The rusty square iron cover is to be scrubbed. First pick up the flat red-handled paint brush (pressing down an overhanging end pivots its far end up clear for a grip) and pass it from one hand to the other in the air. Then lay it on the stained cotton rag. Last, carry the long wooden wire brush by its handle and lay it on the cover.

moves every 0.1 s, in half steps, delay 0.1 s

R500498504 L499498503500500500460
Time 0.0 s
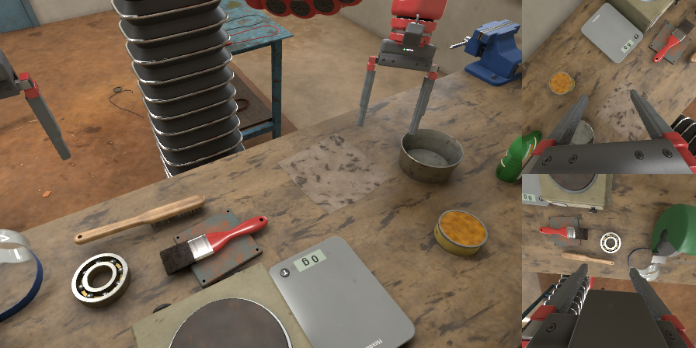C546 R420579332500600500411500454080e401517377 L552602374487593466404496526080e542557439

R505504504502508499500 L489502502499504498460
R514512508503518498500 L473508497498512497460
R525524511506528499500e518518487 L450518490497522495500e493528492
R533532513508536498500 L431526484496530493460
R535536512510540497500 L417530481496536493460
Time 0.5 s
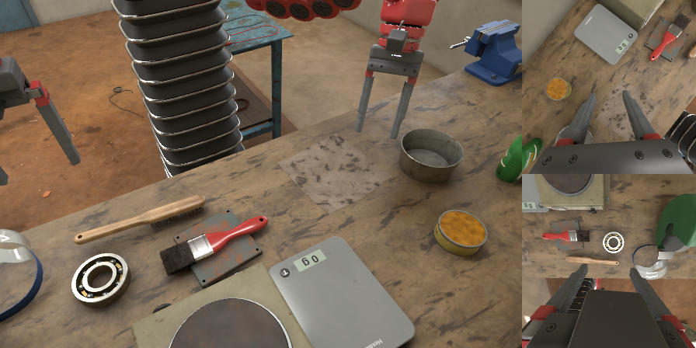C546 R424583333502600504405503469080e403520376 L544605372486593466407500538036e541561439

R535536512510542497500 L413534481496538493464
R536534514510542497500 L410532480495540491500
R539534515510542497500 L410532480495540491500
R539534515510542497500e520530486 L411532482495538491500
R538536513510542497500e518530487 L410534480495538491500e449528476
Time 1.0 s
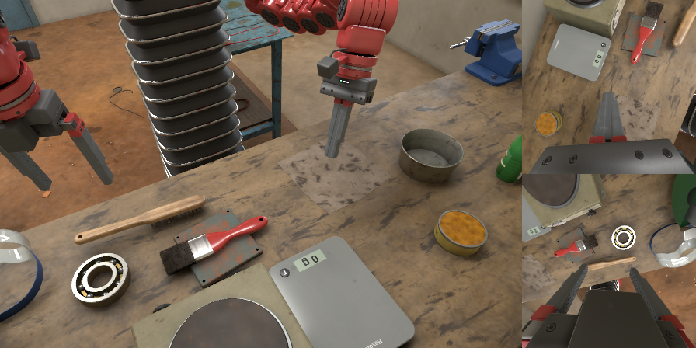C546 R433593336507599512400506506080e407524373 L522614366482593468426509566000e533569434

R537536511510542497500 L410538480495538491500e445526481
R536534510508542498500 L409540479495540491500e440524477
R536536514508542498500e515534494 L411546478495536491500e435524475
R539534515510542497500 L416552479495532491500e434526478
R538534513509542495500 L427562482496524493500e439532482
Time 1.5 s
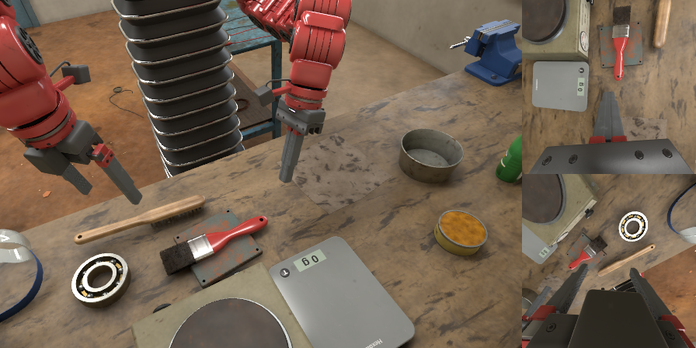C546 R442602338514598516409507540080e410532372 L501626361480593470449515584000e519575429

R537536511510542497500 L439568482495518496500
R537534511508540498500 L455564487498512497500
R539536512510540497500 L473552493
R540536514509542495500 L486532496
R542542513509542495500 L493516500
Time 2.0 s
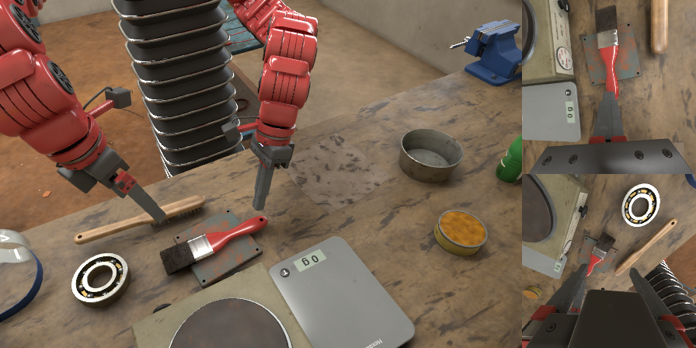C546 R451612339522596517427505568080e413537371 L493638358479594471455517588000e510582427

R540548514508542498500
R543554514508542498500
R546562515507538496500 L501498502498500501500
R545574518507534496500
R540572516505524497500
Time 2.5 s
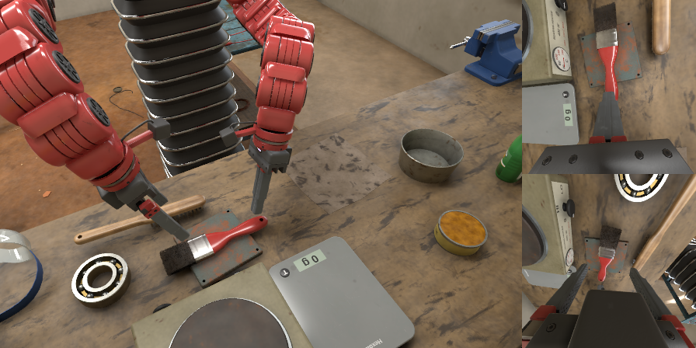C546 R460625342529594517449500586080e416544372 L492639358479593471455517588000e510583427

R528558512 L501496502
R515536510
R507516505
hold
R499500503
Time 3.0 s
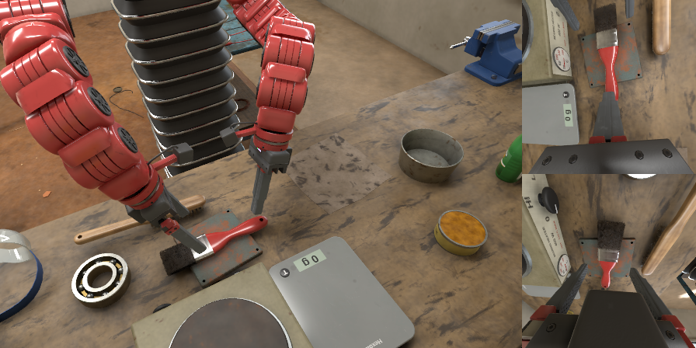C546 R464634344531594516454500589080e419549372 L492639358479593471455517588000e510583427

R499498503
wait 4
R500496504 L500496504
R501494506 L501494506
hold
hold
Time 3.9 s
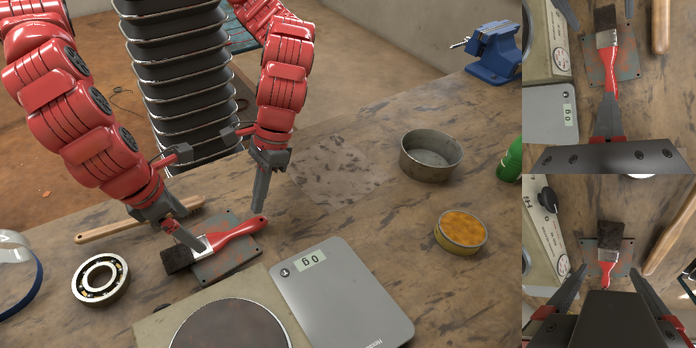C546 R464634344530594516454500589080e419548373 L492638358479593471455517588000e510583427

hold
hold
L503512501
L504524502
L502532503
L500530504
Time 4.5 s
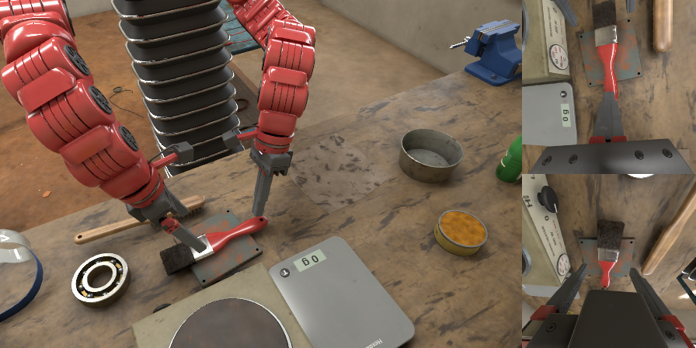C546 R464634344530594516454500589080e419548373 L493642358479593471455517588000e510585428

L500526504
L500522507
L500518507
L500516507
L499512505
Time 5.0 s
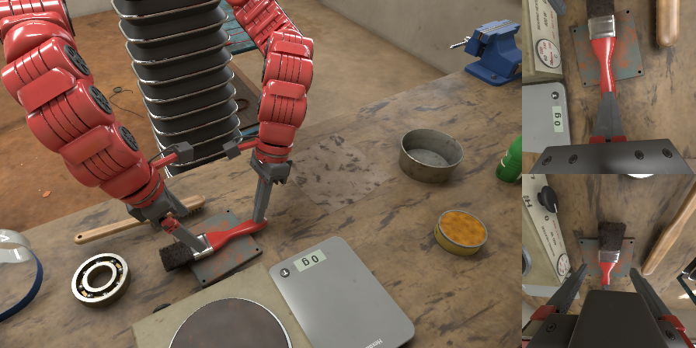C546 R464634344531594516454500589080e419548373 L493647359479593471455517588000e509588429

hold
L499504503
hold
hold
hold
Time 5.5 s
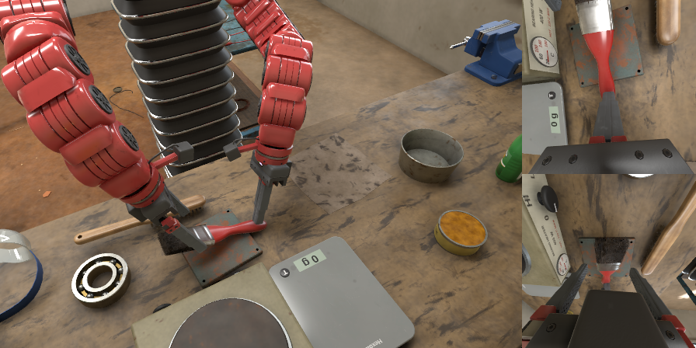C546 R464634344530594516454500589080e419548373 L493649359479593471455517588000e509588429

R504510502497496499500
R506524503497492499500
R512538505496488498500
R513544506496488498500
R514540508
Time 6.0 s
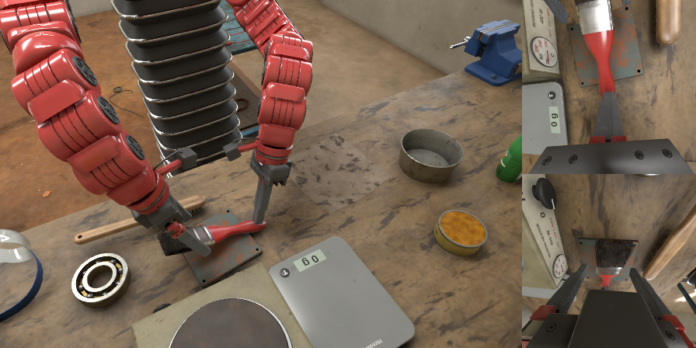C546 R466641345531594516448502585080e421553372 L493649359479593471455517588000e509588429

R510532510497496499500
R506522506
R503514505
hold
hold
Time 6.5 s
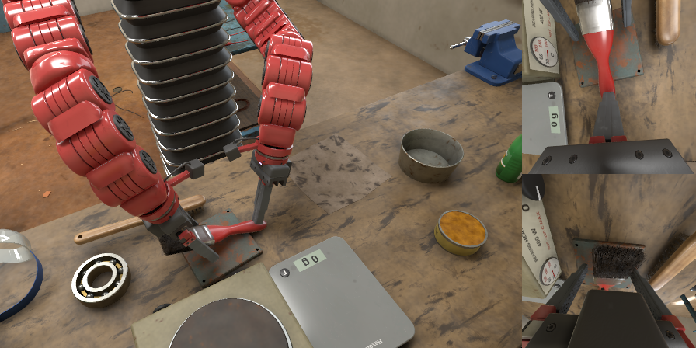C546 R467646345531594516447503585080e423557372 L493649359479593471455517588000e509589429

R501498502498500501460
R501498502500500500460
R501498502500500500460
hold
R502498503500500500460
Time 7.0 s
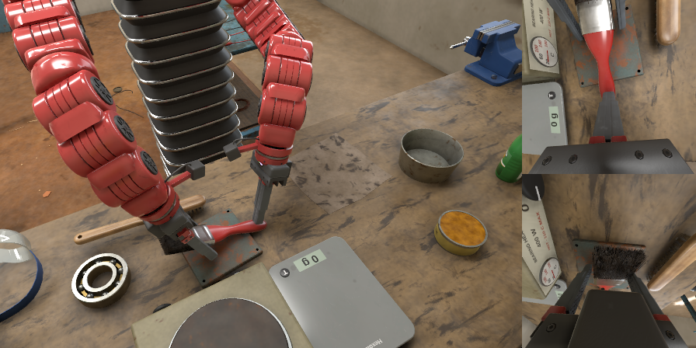C546 R467646345531594516447503585052e423557372 L493649359479593471455517588000e509588429

R502496503500500500460
R500496504500500500490
R500496504500498500490
R500498504500498500490
hold
hold
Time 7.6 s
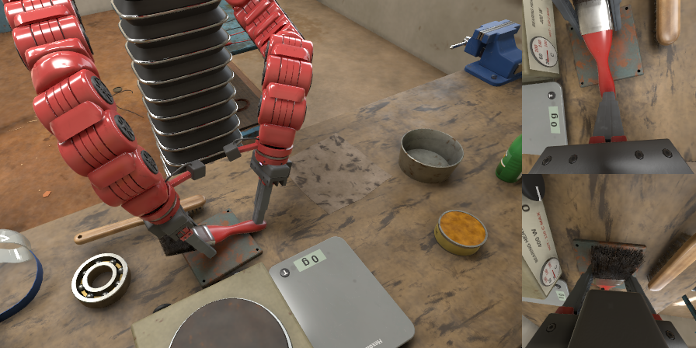C546 R467646345531594515447504585051e423556372 L493649359479593471455517588000e509588429

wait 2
L502480503500500500540
R500494504 L506454506500500500540
R502478503 L515420514499498503540
R503460505 L523402528499496505540
R512444516504498495500 L535402549497490511540
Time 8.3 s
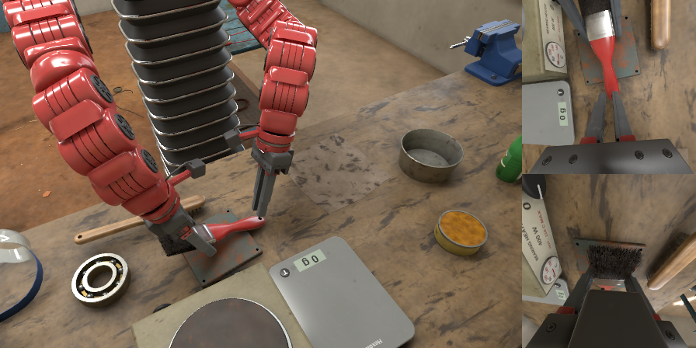C546 R467643345530594515447503585051e423554372 L495637361478593470454517587026e514584430

R524438530507496489500 L541414567497488515532
R544446548513492479500 L536438567497488515500
R556458558516488475500 L527460556499490514500
R554474557516488475500 L515480533e534490527
R539486544512492481500
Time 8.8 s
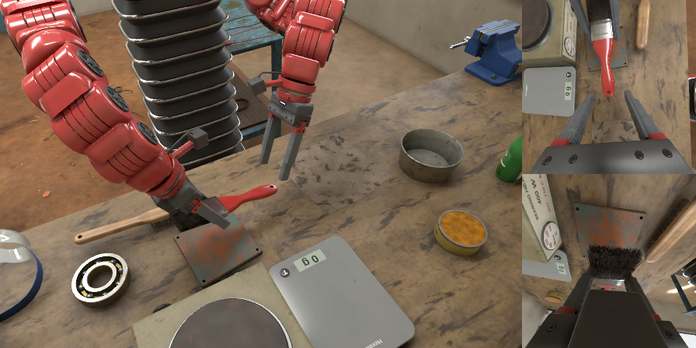C546 R478632356543586527441504581051e421555375 L502624373472590466445514582058e530580442

R522492526508496486500 L502496503
hold
hold
hold
L489510497502498503500
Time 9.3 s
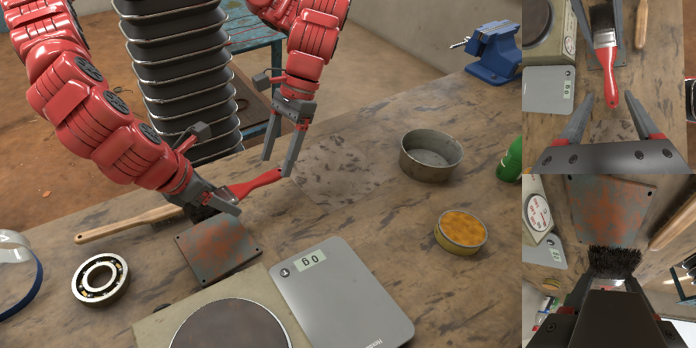C546 R480632358546583530440505580051e420557376 L502624373472590466445514582058e531579442

L481522490504496507494
L478532485502496508500
L483530487
L491522492
L495512499500500500500
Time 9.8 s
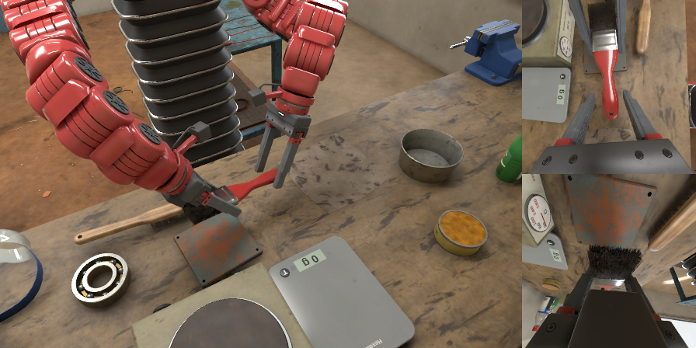C546 R480632358546584530440505580051e420557376 L498630370469589467443510581052e527583440

L498504501
hold
hold
L499498503500500500460
L499498503500500500460
L499498503500500500460
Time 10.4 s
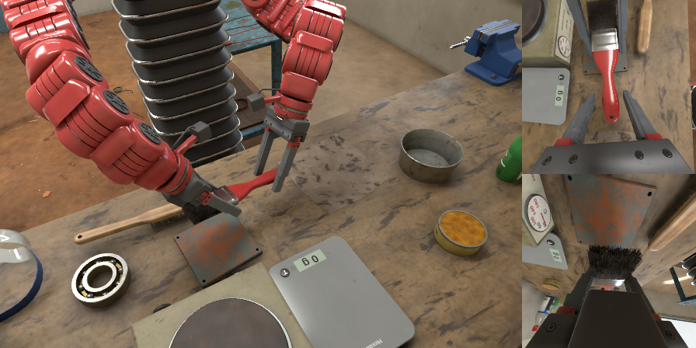C546 R480632358546584530440505580051e420557376 L498631370469589467443510581048e526583439

L499498503500500500460
R500498504
hold
hold
L501496502
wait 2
R500498504498498501528
hold
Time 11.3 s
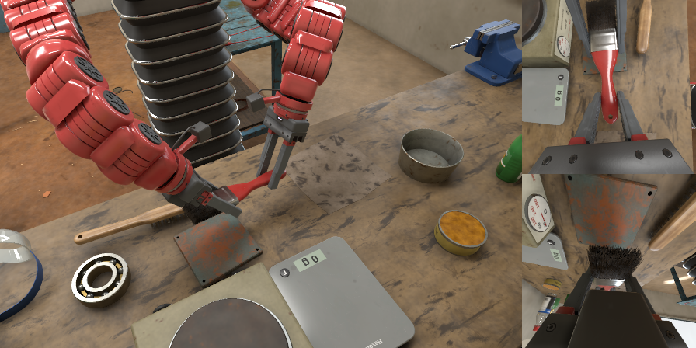C546 R480632358547583529441505580051e420557376 L498631370469589468443509582030e526583439

hold
hold
R499496503500500500500
hold
R494492497
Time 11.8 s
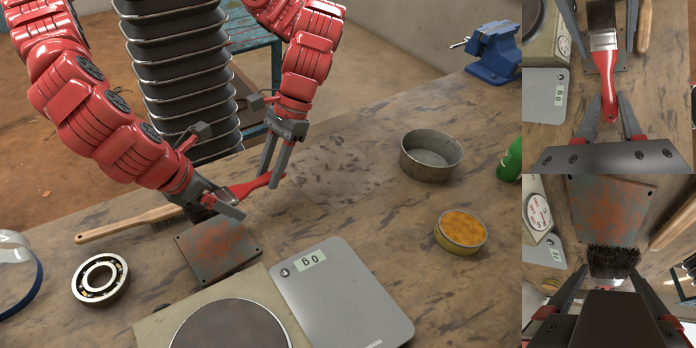C546 R480632358546584530440505580079e420557376 L498631370469589468443510581030e526583439

R482484489
R466472481 L508498509500498500500
R451460471 L522500522500494500500
R448456465 L543504542503488501500
R455462473 L565508562507484500500
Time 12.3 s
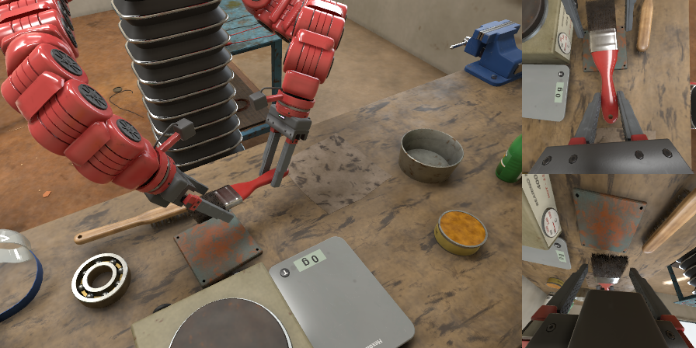C546 R471625352546584529440505580079e414555374 L503632375471590467439509579030e529584443

R472476484 L582510575509482499500
R487488494 L590508580509480499500
L592510583509478499500
L591510586510478501500
L591510586509478499500
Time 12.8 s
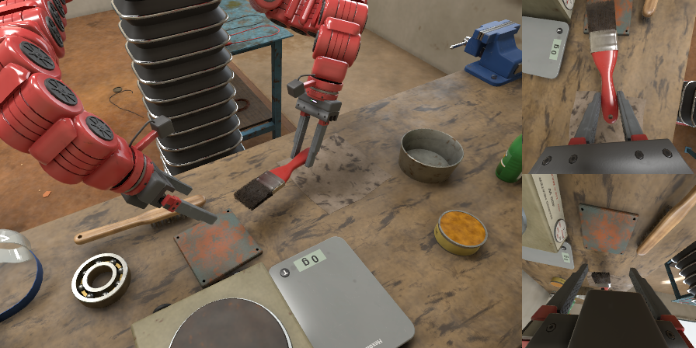C546 R468623350546584530440505580079e412554372 L523635393477592469427504568030e542584460

L592510583509476499500
L594512582509476499500
L592516583509478499500e531506565
L581530576509482499500e520522558
L562550559506486499500e505532545
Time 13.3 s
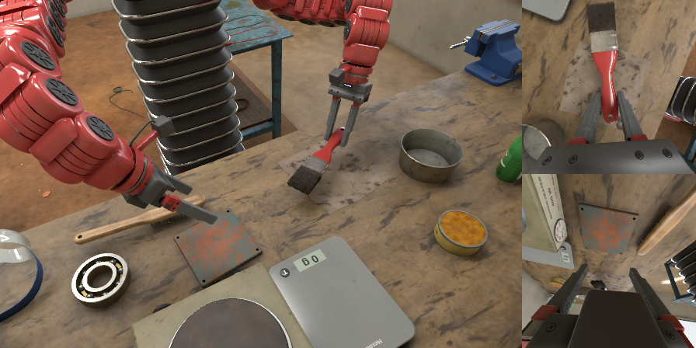C546 R468623350546584529440505580079e412554372 L544640411483594472416501554030e551585477

L538560538504490500500e495536528
L518556520
L504540507
L501528502
L499518503
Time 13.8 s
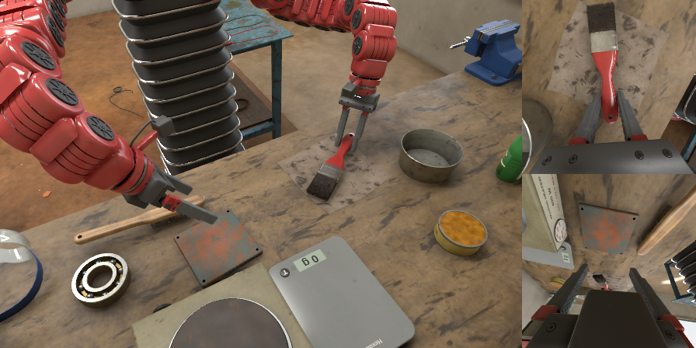C546 R468623350546584530440505580079e412554372 L548651414484595473414500551030e549592481

R499496503 L499508503
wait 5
R498498501
L498498501
hold
hold
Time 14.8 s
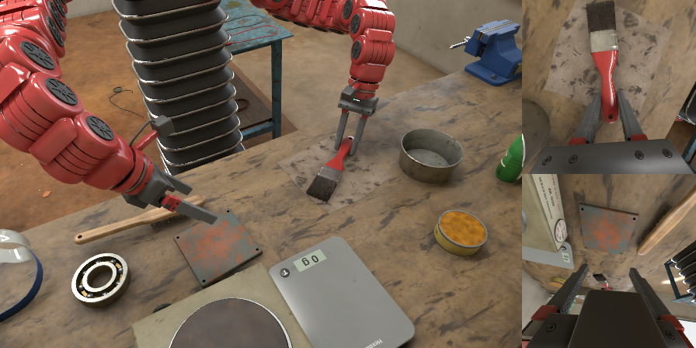C546 R468623350546584530440505580079e412554372 L547651414484595473414500551030e549592481

L498498501
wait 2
R491492484498508497481 L499498503500500500522
R484484465496516493500 L499496503
R472476440490524487500 L502482508499500498500
R464472429488530484500 L507462512
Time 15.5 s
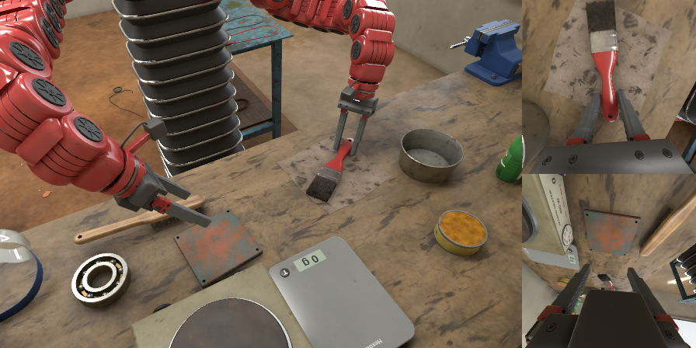C546 R466621344552582523447509585059e408554372 L547651414484595472414500552048e549592482

R452472421486534483500 L514436517496500498500
R443474425487536485500 L521416520495500499500
R428484431484538488500 L526406522494500497500
R415494441484536493500 L530408520494500497500e531450517
R420500461486530496500 L522434515496500498500e523460512
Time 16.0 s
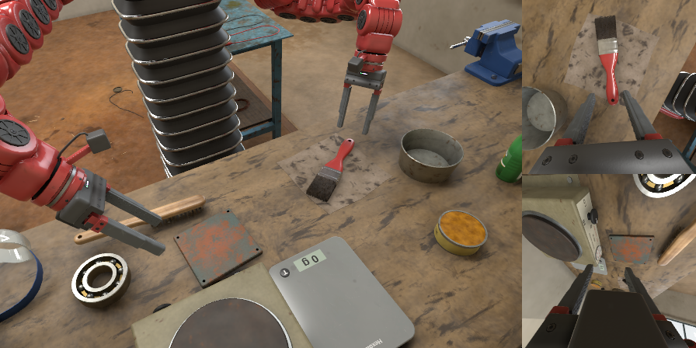C546 R449617326563578495477524594060e394558376 L553631419487594468414505551052e554583487

R436502477488522500500 L516458507
R448504491490516503500 L507476505497500499500
R455506494491512505500e483514526 L506482503
R457502493490512503500e501544530 L505484504
R469494490489508504500e536566523
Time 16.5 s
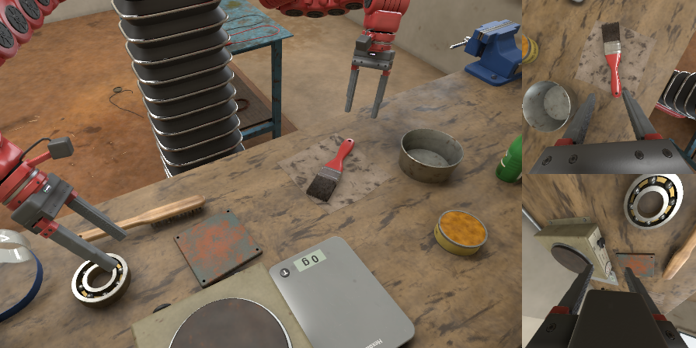C546 R437618323560578482488532594060e387561384 L555626420487594467414506551052e557579488

R468502500494508506500e561572518 L502494503
R468512509499508505500e563560517
R468516516500508504500e550542515 L501498502
R473512513499506505500e538524513
R475506510497506506500e533514509
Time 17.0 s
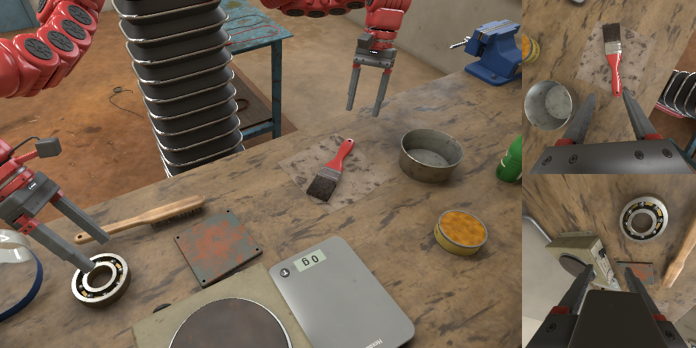C546 R430619323556579476492534594060e399573388 L555626420487594467414506551052e557578488

R475506510496504509500
R474506508495504507500
R471506510494504510500
R462512522493506516500 L498498501
R452516537491506524500
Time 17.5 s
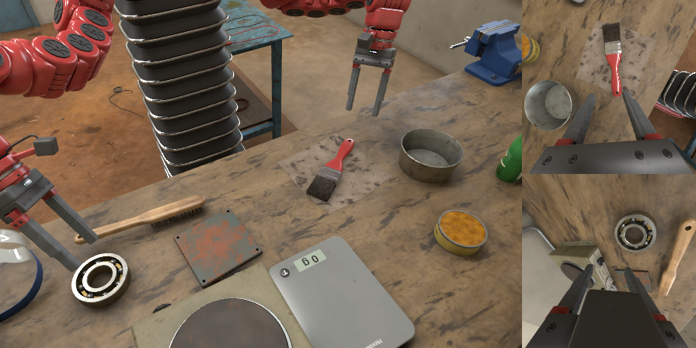C546 R423621326549582470494538592060e407575391 L555626420487594467414506551052e557578488

R452524553490504531500
R462528566491500537500
R476532574493492541500
R489536580496488541500e599522547
R499540582498484540500
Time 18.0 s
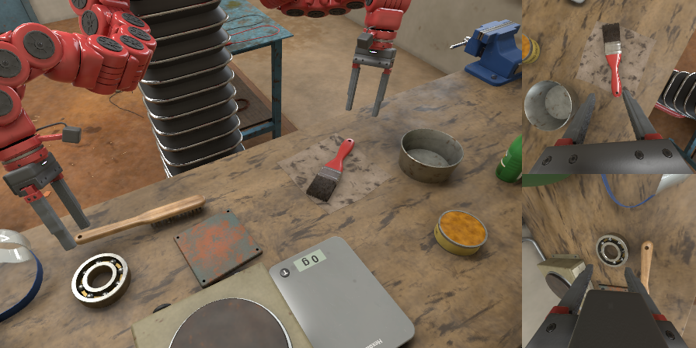C546 R416628340527589464482541589060e429579400 L555626420487594467414506551052e557579488

R506538582500482539500
R510534573500482537500e577524562
R509528560501484530500e563512554
R505518541502490520500e540508537
hold
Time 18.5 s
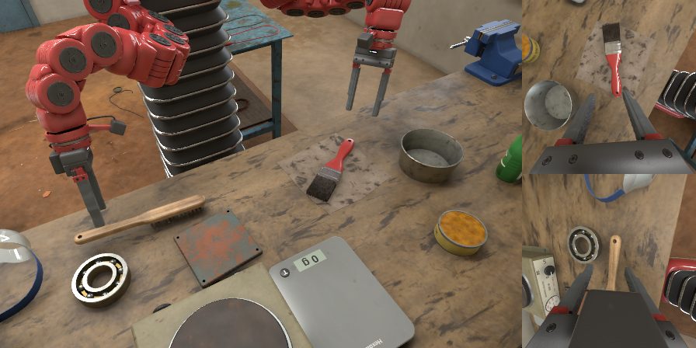C546 R417636356508594466462535586060e444584413 L555626420487594467414506551052e557579488

hold
hold
hold
R498500501
R499514494
R497530488500498500486
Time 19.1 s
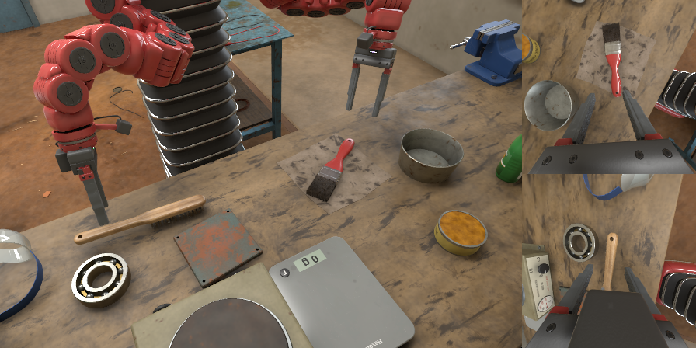C546 R417637356507594466461533586060e445585413 L555626420487594467414506551052e557578488

R497542483e487528501
R497544483498498501500e483538503
R498542485
R503536489
R501522495
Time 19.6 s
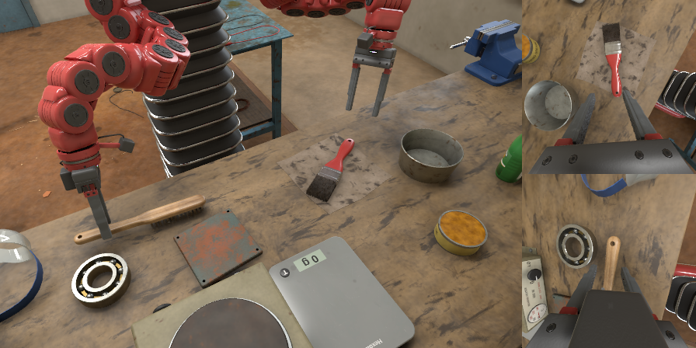C546 R417647352507594467459533585046e442591414 L555626420487594467414506551052e557579488

hold
hold
hold
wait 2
R497498499
hold
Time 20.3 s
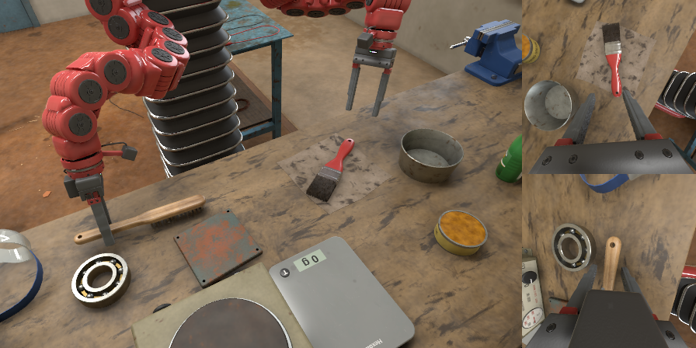C546 R417649351507594466459534585046e442592414 L555626420487594467414506551052e557579488

hold
hold
R499498503500500500460
R499498503500500500460
R498498501500500500460
R498498501500500500473
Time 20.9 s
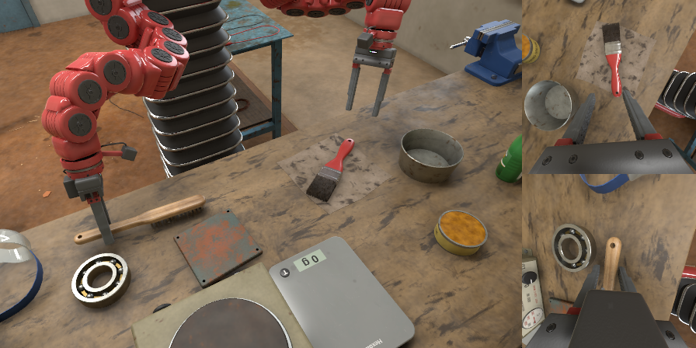C546 R417649351507594466459533585022e441592414 L555626420487594467414506551052e557579488

hold
hold
R498494501
R498480501
R503460501
R514438496
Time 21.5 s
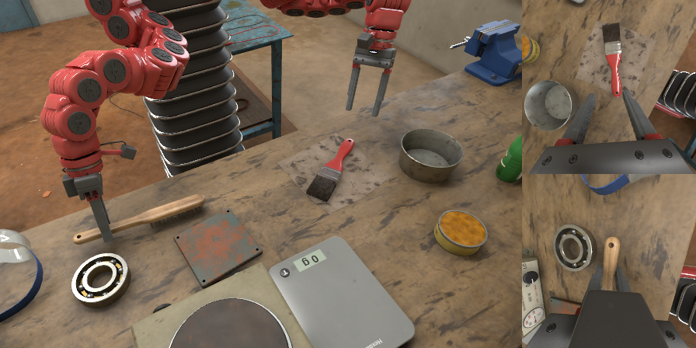C546 R417644351506594466459534585022e442591413 L555626420487594467414506551052e557579488

R531430489
R563448477
R591474466
R608490459
R609496458e535498493
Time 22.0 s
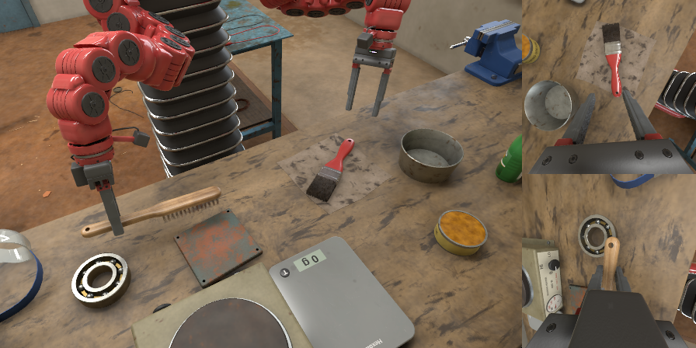C546 R435636344505594467459532585022e450584410 L555626420487594467414506551052e557579488

R604502461
R594508467
R568518477
R537528488
R512524497
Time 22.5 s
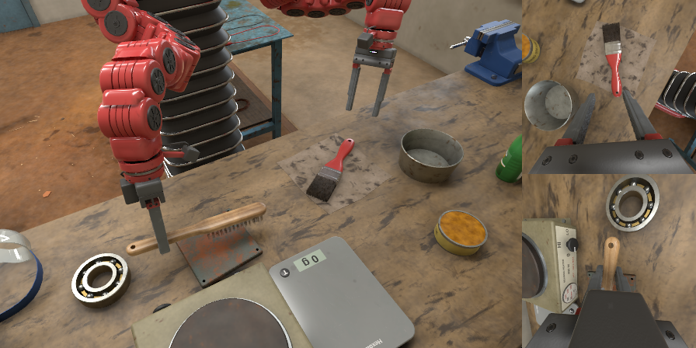C546 R452640337506594466459533585022e454585408 L555626420487594467414506551052e557579488

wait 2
R498496501
hold
R498498501
R498506501501500497500
R498514501
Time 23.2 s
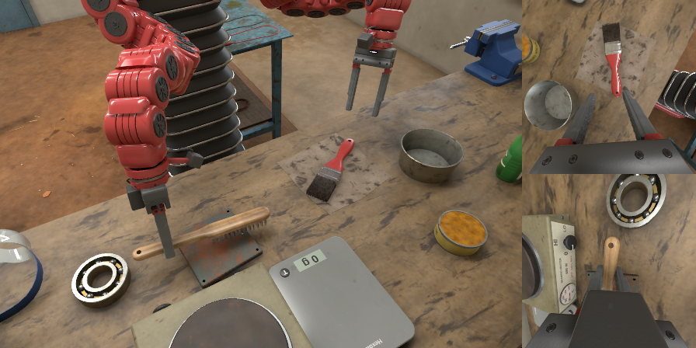C546 R452642337506594466459533585022e454587409 L555626420487594467414506551052e557579488

R497520499
R497518499
R498510501
hold
hold
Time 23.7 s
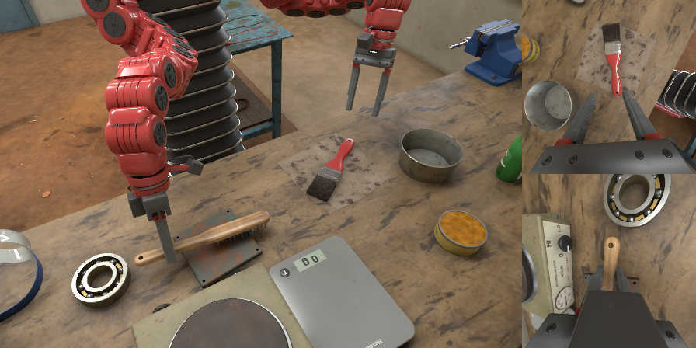C546 R452645337508594467460534585022e453588409 L555626420487594467414506551052e557579488

R499500503499500503526
hold
hold
hold
hold
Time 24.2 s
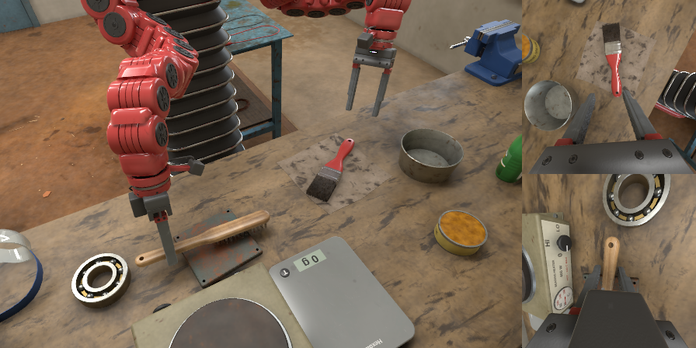C546 R452646337506594466460533585048e453589409 L555626420487594467414506551052e557579488

hold
R497496502
R497482506
R495462512497500499500
R489434513495500499500
R484416512494500497500
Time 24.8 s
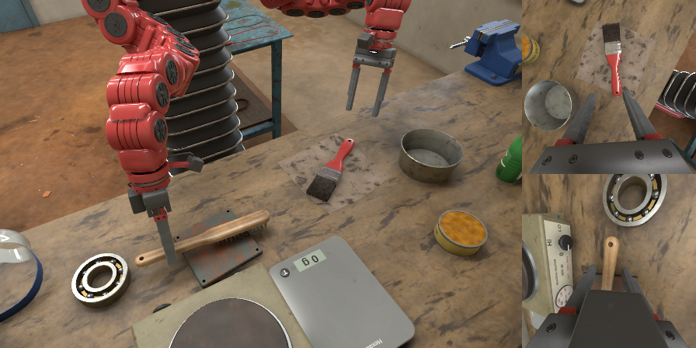C546 R451640339507593465460535585048e455586411 L555626420487594467414506551052e557579488

R477406504494500497500
R474408494495500499500
R473424490496500500500
R481446490496500500500e499468482
R488468495
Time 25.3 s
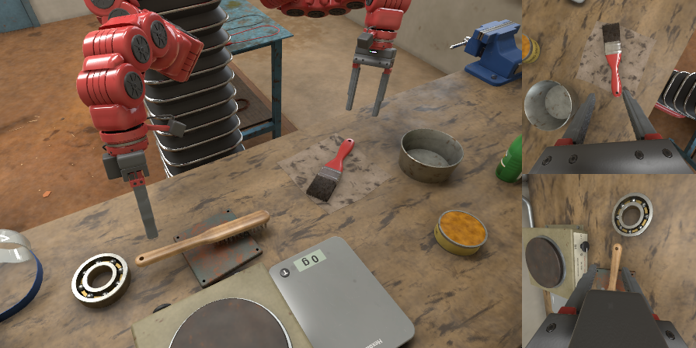C546 R446621338508591460460540583048e455577408 L555626420487594467414506551052e557579488

hold
hold
hold
hold
hold
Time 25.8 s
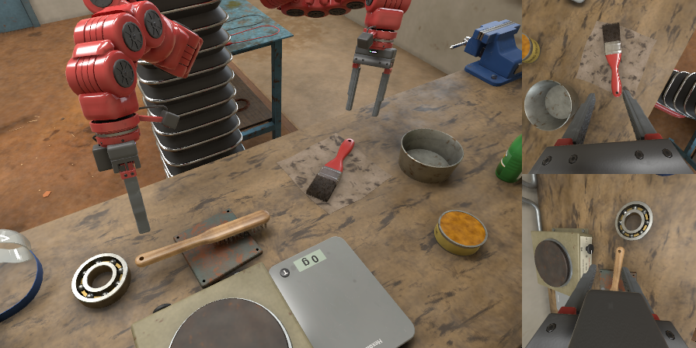C546 R446620338508591460460540583048e456576408 L555626420487594467414506551052e557579488

hold
hold
hold
hold
hold
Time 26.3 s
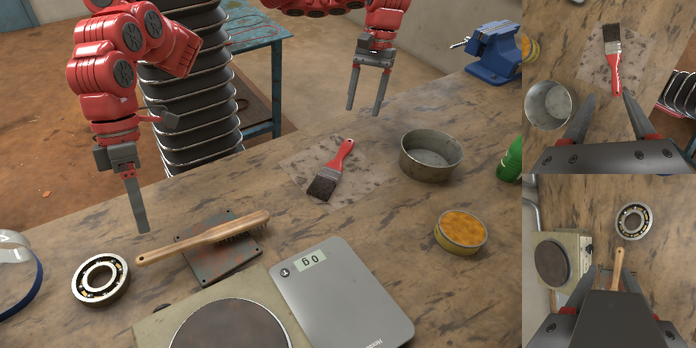C546 R446620338508591460460540583048e456576408 L555626420487594467414506551052e557579488

done
